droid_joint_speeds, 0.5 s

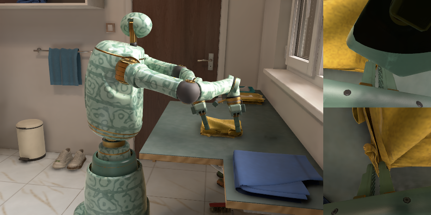R joints 90 42 -81 89 102 -108 -89, 604 -277 842, 17 -15 -97, 20 97 -12, 9. L joints 92 -23 -91 65 88 -90 107, 467 -242 842, 30 -22 -93, -22 -96 16, 7. Torso joints 226. Base. Camera 188 -1564 1289, 5 97 -26, 100 -5 1

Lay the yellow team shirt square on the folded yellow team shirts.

[0.01, 0.06, 0.00, 0.03, 0.00, -0.03, -0.02, 0.78, -0.04, 0.00, 0.05, 0.00, -0.08, 0.14, -0.03, 0.78, 0.000, 0.000, 0.000, 0.000]
